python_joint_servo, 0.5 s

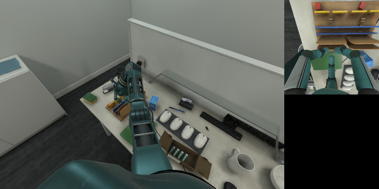R joints -49 51 59 43 -111 96, 377 454 895, 1 2 -100, 86 -52 0, 20, tips 0 -18 153, 16 9 152, -15 9 152. Torso joints 619. Base. Head 41 49. Camera 88 51 1511, 49 43 -76, 66 -75 0
arm.servo_j([-0.860, 0.894, 1.033, 0.751, -1.932, 1.675])
arm.gripper.move(0.020)
arm.move_thumb(0.000, -0.018, 0.153)
arm.move_index(0.016, 0.009, 0.152)
arm.move_middle(-0.015, 0.009, 0.152)
torso.move(0.619)
base.move(0.000, 0.000, 0.000)
head.move(0.718, 0.858)

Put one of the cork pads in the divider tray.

arm.servo_j([-0.855, 0.852, 0.964, 0.721, -1.875, 1.583])
arm.move_index(0.016, 0.009, 0.153)
